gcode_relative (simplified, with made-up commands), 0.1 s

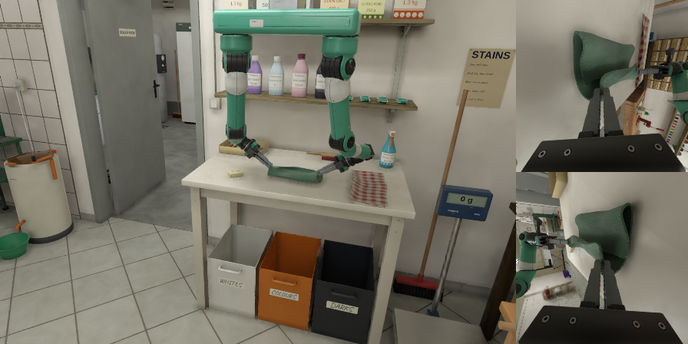R 268 -130 62, 0 84 -54, -6 -54 -84, 5. L 266 131 62, 3 -80 -59, 9 -59 80, 5. Base. Camera -1289 -367 666, 88 32 -37, 35 -94 2

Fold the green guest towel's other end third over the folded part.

T1 G91 G1 X5.2 Y0.0 Z0.0 A-0.4 B5.8 C-4.1 S6.0
T2 G91 G1 X5.3 Y0.2 Z0.0 A-0.4 B5.4 C4.2 S0.0
